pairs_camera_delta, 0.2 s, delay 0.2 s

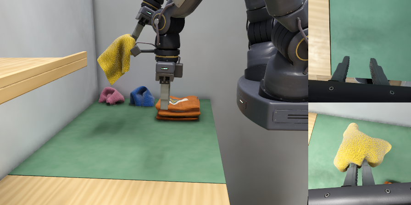R -75 -216 1138, -47 87 15, -14 -25 96, 8. L 31 1 920, -3 97 26, 12 -25 96, 40. Base. Camera 1192, -2 -97 -25

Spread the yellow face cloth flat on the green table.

R: position x=+0 y=+0 z=+0 rotation rx=+0.0 ry=-0.2 rz=+0.0 grip=-4 | base forward=+0 left=+0 turn_left=+0.0
